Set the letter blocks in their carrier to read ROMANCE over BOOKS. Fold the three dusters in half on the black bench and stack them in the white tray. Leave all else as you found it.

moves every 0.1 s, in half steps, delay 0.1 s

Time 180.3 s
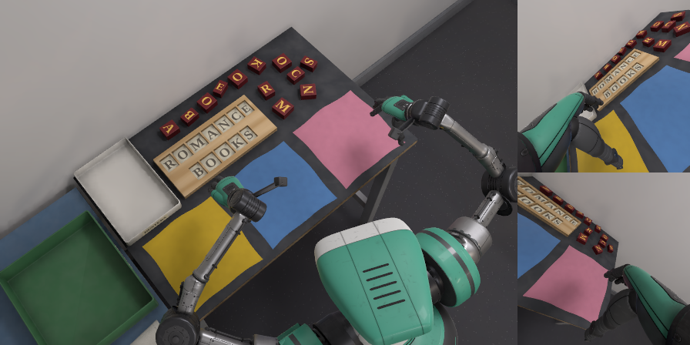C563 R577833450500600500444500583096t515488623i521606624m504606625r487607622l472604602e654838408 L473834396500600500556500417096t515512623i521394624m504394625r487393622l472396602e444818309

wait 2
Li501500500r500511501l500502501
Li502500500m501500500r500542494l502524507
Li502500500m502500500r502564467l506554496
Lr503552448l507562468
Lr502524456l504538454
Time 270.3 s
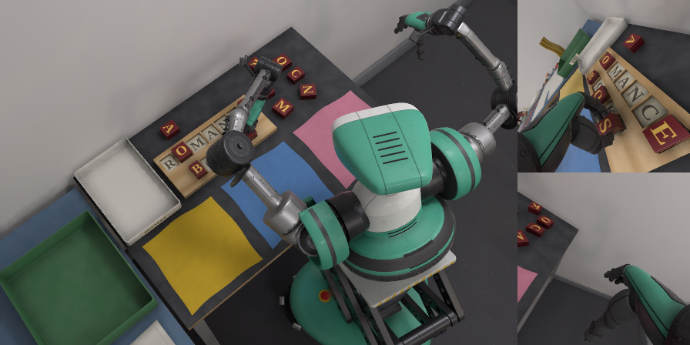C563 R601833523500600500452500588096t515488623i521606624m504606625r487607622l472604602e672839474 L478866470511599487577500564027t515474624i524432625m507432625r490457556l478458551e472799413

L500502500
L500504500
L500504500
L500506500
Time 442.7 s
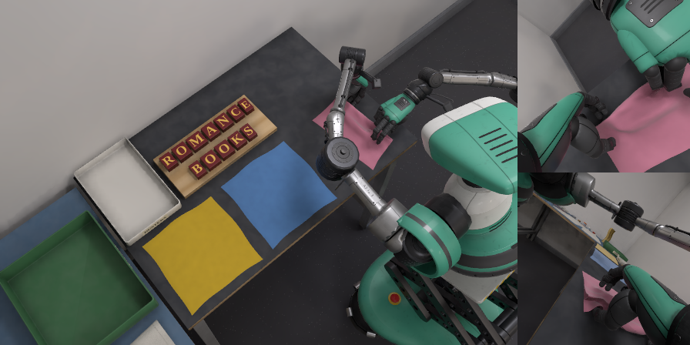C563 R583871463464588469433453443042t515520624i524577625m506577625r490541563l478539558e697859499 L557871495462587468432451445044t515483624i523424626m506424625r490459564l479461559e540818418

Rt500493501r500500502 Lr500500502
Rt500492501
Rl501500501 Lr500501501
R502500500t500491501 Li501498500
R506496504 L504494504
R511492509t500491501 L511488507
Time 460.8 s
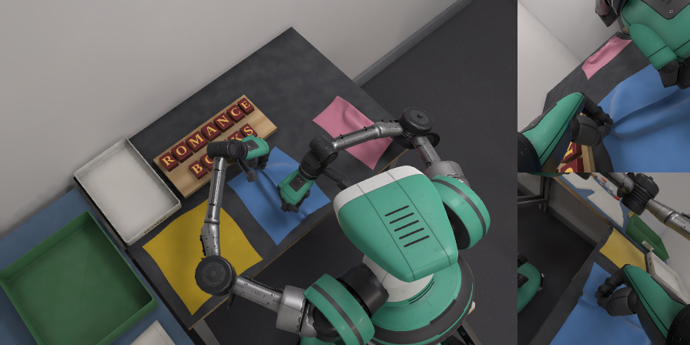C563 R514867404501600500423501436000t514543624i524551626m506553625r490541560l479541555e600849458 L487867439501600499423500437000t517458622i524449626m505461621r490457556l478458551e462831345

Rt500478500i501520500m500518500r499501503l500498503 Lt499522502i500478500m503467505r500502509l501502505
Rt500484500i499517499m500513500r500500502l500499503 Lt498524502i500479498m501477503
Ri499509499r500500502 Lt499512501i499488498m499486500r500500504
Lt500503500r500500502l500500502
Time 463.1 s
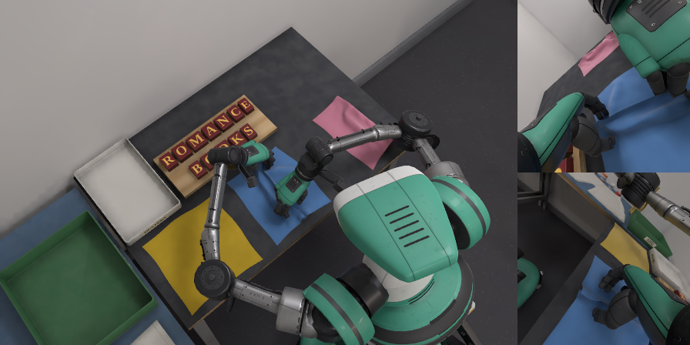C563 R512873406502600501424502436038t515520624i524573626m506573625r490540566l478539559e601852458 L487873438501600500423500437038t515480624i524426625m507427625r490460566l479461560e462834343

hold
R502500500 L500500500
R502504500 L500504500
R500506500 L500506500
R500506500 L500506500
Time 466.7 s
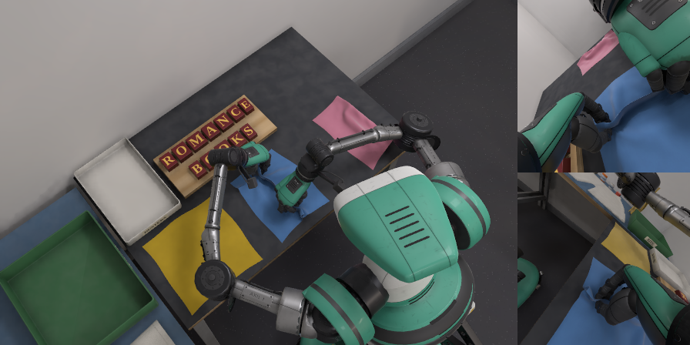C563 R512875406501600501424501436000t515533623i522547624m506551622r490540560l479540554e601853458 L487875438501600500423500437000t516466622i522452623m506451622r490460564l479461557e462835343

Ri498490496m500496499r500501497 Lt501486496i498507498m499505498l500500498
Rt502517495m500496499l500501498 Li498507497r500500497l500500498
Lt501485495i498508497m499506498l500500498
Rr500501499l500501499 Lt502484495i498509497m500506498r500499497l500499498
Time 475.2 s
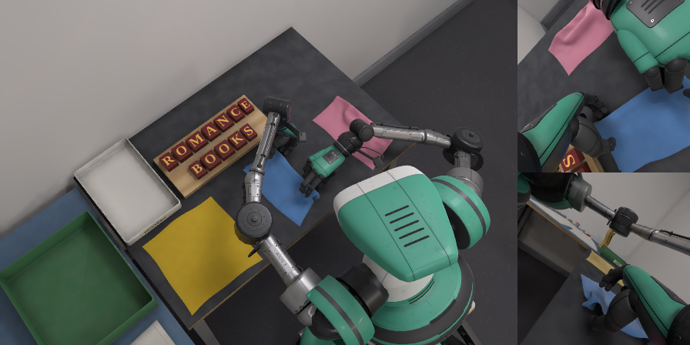C563 R528868419462587468433450445056t516506624i523577626m506577625r490540566l479539559e641864450 L502868450460585467434448446048t515483624i523419625m507421626r490460566l478461560e486821375

R502474502509498487500t499511500 L502476502511500487500
R500476498509498487500 L498476500511500487500m500501500e481492481
R500476498511500487500e475476518 L498478500511500487500
R500476498511500487500t500502500 L500476500511500487500
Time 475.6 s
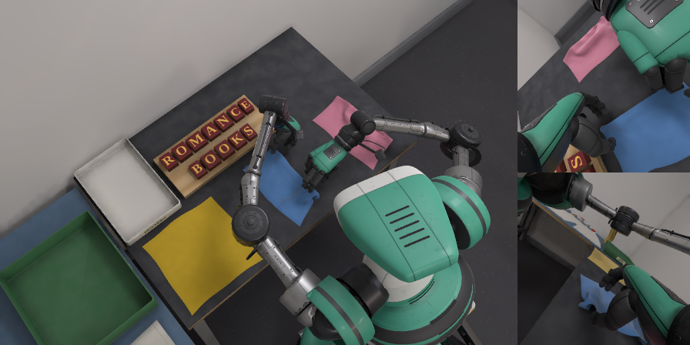C563 R529863420470592474430460441047t515515624i523577626m506577625r490540566l479539559e637860454 L503863452468591473429459443046t515483624i523423625m506422625r490460566l478461560e483819373

R500476498509500487500 L500478498509500487500
R500480498509500489500 L500482498507500489500
R500484500507500491500 L500484500507500491500
R500488500506500494500 L500488500506500494500
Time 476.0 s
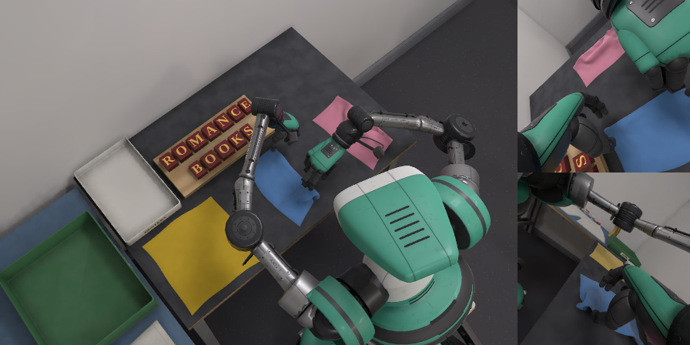C563 R530859420478596481426471439045t515517624i523577626m506577625r490540566l479539559e631855457 L503858452477595480426469440045t515483624i523423625m507423625r490460566l478461560e480819370

L500492500504500496500
R500496498502500498500
L502498498500500498500
R500498500
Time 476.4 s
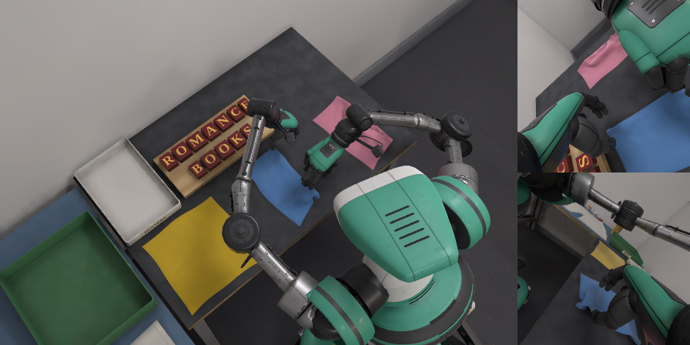C563 R530857420482597484425476438045t515517624i523577626m506577625r490540566l479539559e629854458 L504857452480596483425474439045t515483624i523423625m507423625r490460566l478461560e479820368

hold
L500500500
hold
B500503500
B500513500
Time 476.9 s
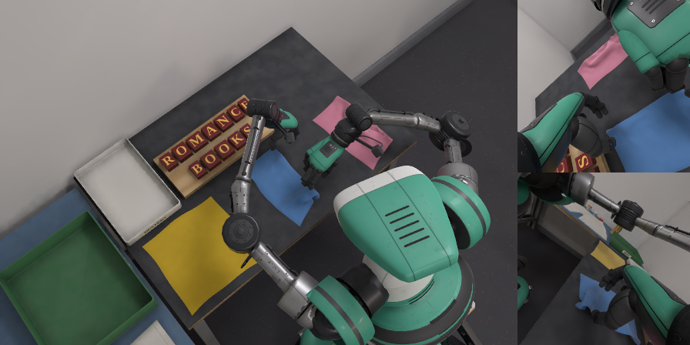C563 R530857420482597484425476438045t515517624i523577626m506577625r490540566l479539559e629854458 L504857452480597483425474439045t515483624i523423625m507423625r490460566l478461560e479820368

B500527500
B500539500
R493498492 B500549500
B499557500
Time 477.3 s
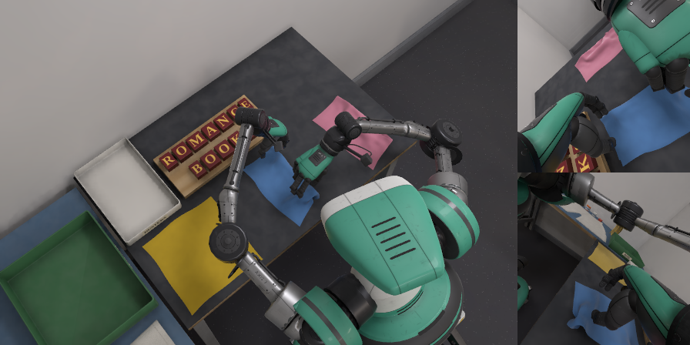C563 R520857412482597484425476438045t515517624i523577626m506577625r490540566l479539559e621854451 L494857444480596483425474439045t515483624i523423625m507423625r490460566l478461560e471820362

B499561500
B500560500
B500557500
B500550501
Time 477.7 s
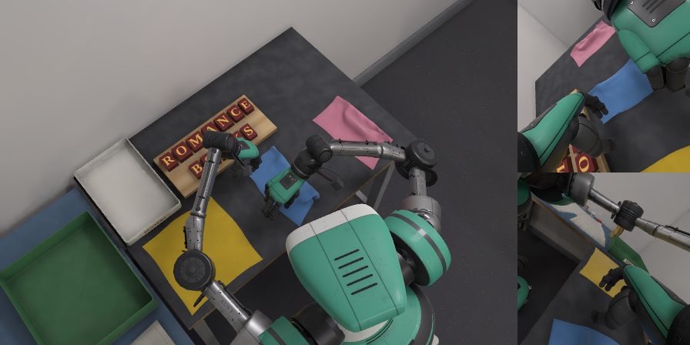C563 R500857395482597484425476438045t515517624i523577626m506577625r490540566l479539559e601854435 L473856427481597483425474439045t515483624i523423625m507423625r490460566l478461560e451820345

B500541500
B500528500
B500514500
hold
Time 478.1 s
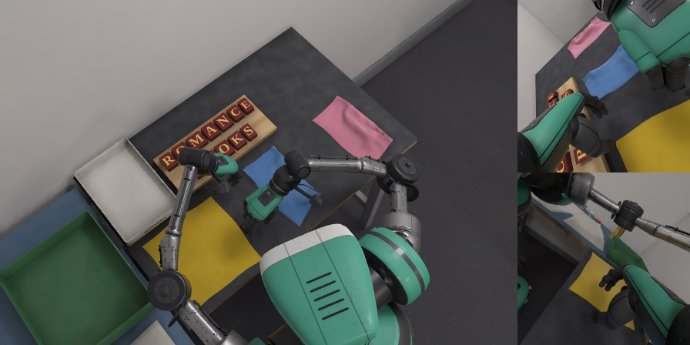C563 R487857385482597485425476438045t515517624i523577626m506577625r490540566l479539559e587854424 L461857417481597483425475439045t515483624i523423625m507423625r490460566l478461560e437820334

hold
hold
hold
hold
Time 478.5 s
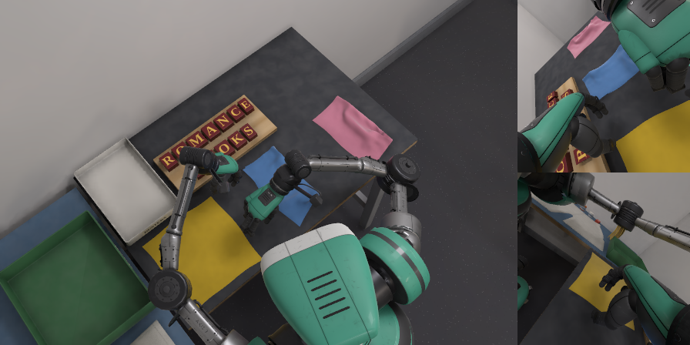C563 R488857385482597484426476438045t515517624i523577626m506577625r490540566l479539559e587854423 L462857417480597483425474439045t515483624i523423625m507423625r490460566l478461560e437820333

hold
hold
hold
hold
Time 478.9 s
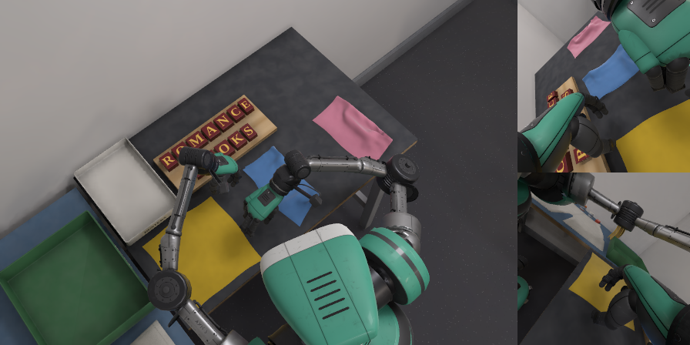C563 R488857385482597484426476438045t515517624i523577626m506577625r490540566l479539559e587854423 L461857417480597483425474439045t515483624i523423625m507423625r490460566l478461560e437820333

R491502489502500498500t500499500i500501500m500501500 L489500493502500498500t500501500i500499500m500499500
R480504479504500496500t500493500i500507500m500507500 L479502483504500496500t500507500i500493500m500493500
R470506466506500494500t500488500i500512500m500512500 L464506472506500494500t500513500i500487500m500488500
R461506459507500491500t500486500i500514500m500514500 L456508467507500491500t500514500i500486500m500486500
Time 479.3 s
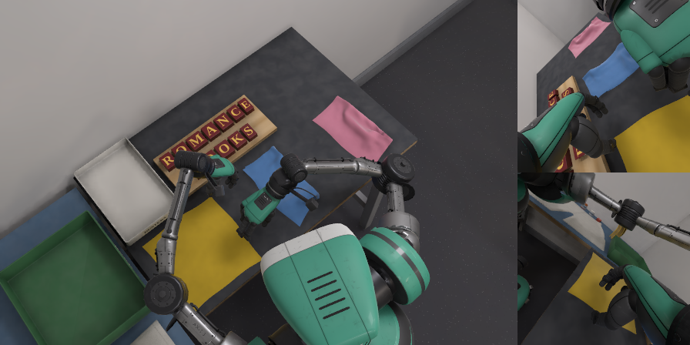C563 R485858383484598486425479437052t515513624i523581626m506581625r490540566l479539559e583854424 L459857415482597485424477439053t515487624i523419625m507419625r490460566l478461560e434821331

R457508453507500491500 L451508463509500489500
R454508451507500491500 L449508461509500489500
R454510449507500489500 L447508462507500489500e468516444
R454510449509500489500 L447508462507500489500
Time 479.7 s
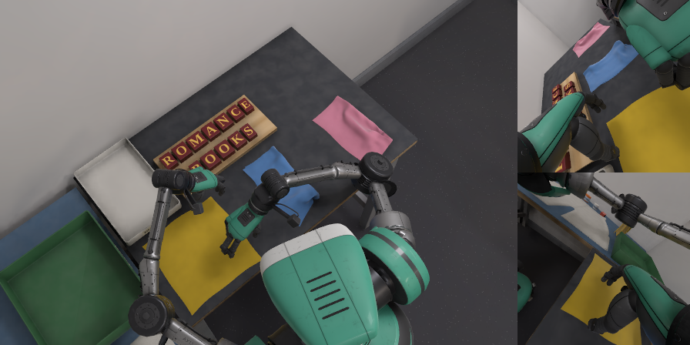C563 R476860373491599492424488436076t515502624i524592626m506592625r490540566l479539559e568853424 L448859407490599491423486438076t515499624i523408625m507407625r490460566l478461560e426826320

R454510449509500491500 L447508462509500489500
R456510449507500491500 L447510462509500489500
R456514451505500492500 L449516463507500489500
R461522455506500494500 L454524469505500492500
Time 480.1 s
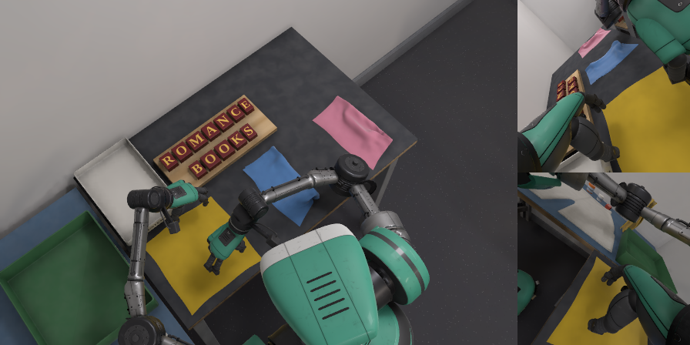C563 R466863362499600498423498436076t515501624i524592626m506592625r490540566l479539559e551850421 L437862399498600498422497437076t515499624i523408625m507407625r490460566l478461560e420830309

R472532466504500498500 L466534478
R482536479502500500500 L479536487e495510484
R491532491e498510496 L490532495e497506492
R498526496e506506500 L496524498
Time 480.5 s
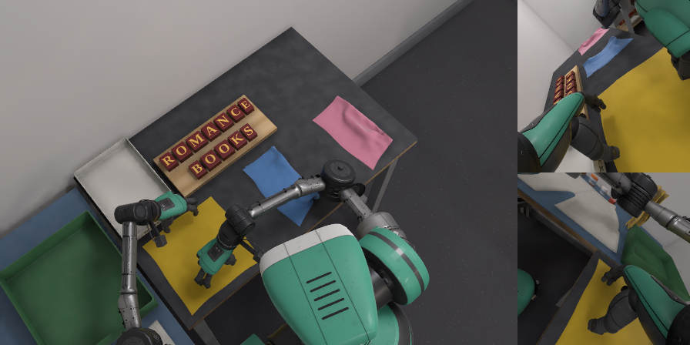C563 R460870356502600501423502436076t515501624i524592626m506592625r490540566l479539559e542850418 L430869395500600500422500437076t515499624i523408625m507407625r490460566l478461560e418834302

R500516500 L500514500
R500510500 L502510500
R500504500
hold
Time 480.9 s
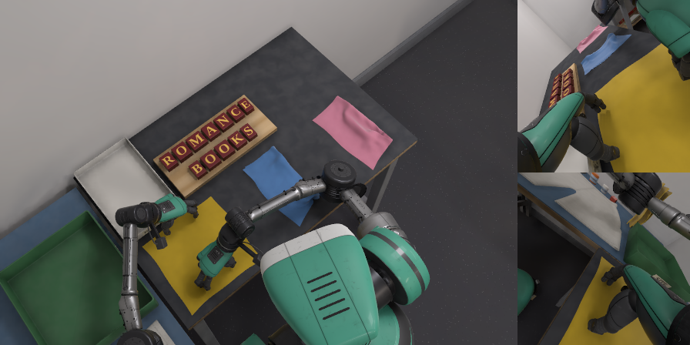C563 R460873356502600501423502436076t515501624i524592626m506592625r490540566l479539559e543851417 L430872395500600499422500437076t515499624i523408625m507407625r490460566l478461560e418835302

hold
hold
R504500502 L500502498
R508504503 L500506496
R508508505 L500508496
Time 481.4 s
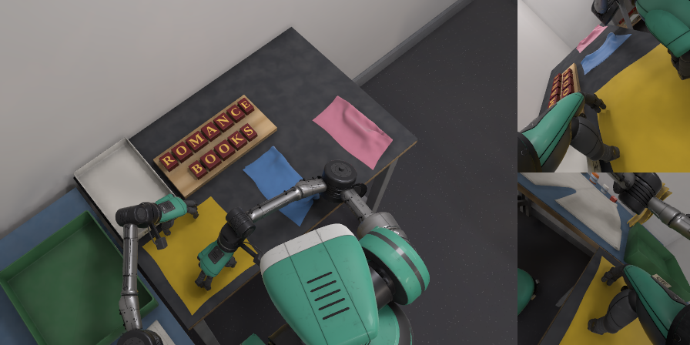C563 R461873356502600501423502436076t515501624i524592626m506592625r490540566l479539559e543852418 L430873395500600499422500437076t515499624i523408625m507407625r490460566l478461560e418836302

R506508502 L500508498
R502508500 L500508498
R500508500 L500508498
R500510500 L500508498
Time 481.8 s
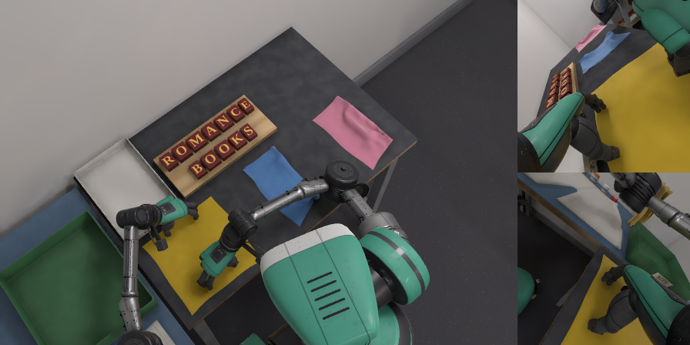C563 R462875357501600501423501436076t515501624i524592626m506592625r490540566l479539559e545853418 L430874395500600499422500437076t515499624i523408625m507407625r490460566l478461560e418836301

L500510500
hold
Ri500500499 Lm500500501
hold
hold
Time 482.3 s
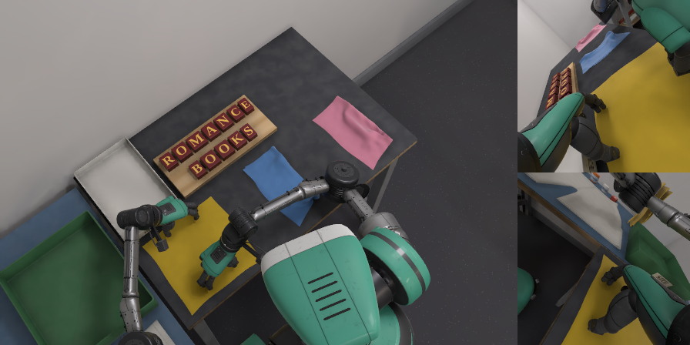C563 R462875357501600501423501436076t515501624i523592625m506592625r490540566l479539559e545853418 L430874395500600500422500437077t515500624i523408625m506408625r490460566l478461560e418837301

Lt501499500
R500508500m500501501 Lt501498500
R498504498
R496502496
R494504494t501501501
R492506495t500501500
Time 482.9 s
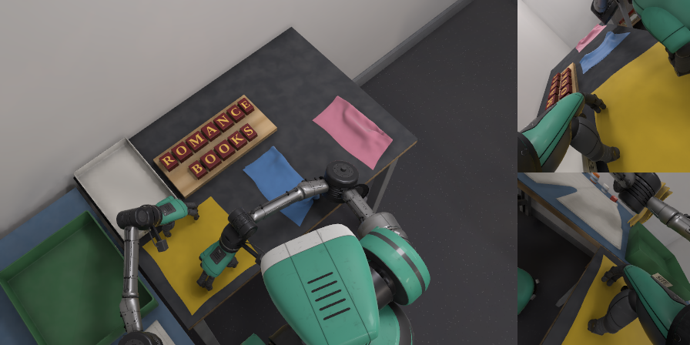C563 R461875356501600501423501436075t515501624i523592625m506590625r490540566l479539559e545853418 L430874395500600500422500437077t515500624i523408625m506408625r490460566l478461560e418837301

R494508496m500505501 Lt501497501
R496512498m500507501
Rm500509501
R498514498m500510501
Rm501511501 Lm500499501
